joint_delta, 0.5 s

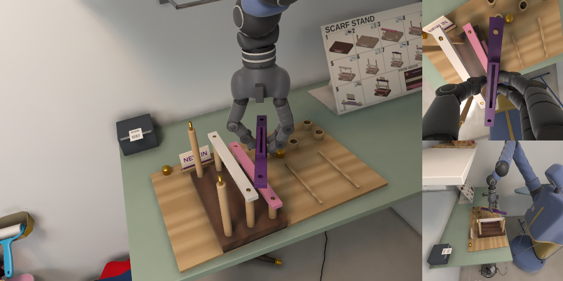R joints 144 16 -113 115 -60 46 -60, 563 52 204, -4 1 -100, -32 -95 1, 19, tips 0 -22 176, 15 19 178, -15 19 178. Torso joints 422. Base. Camera 90 203 607, 78 -7 -62, -19 -97 -12

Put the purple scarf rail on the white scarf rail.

R537418496419522549307485t500514494i500489496m500489496 B500500500
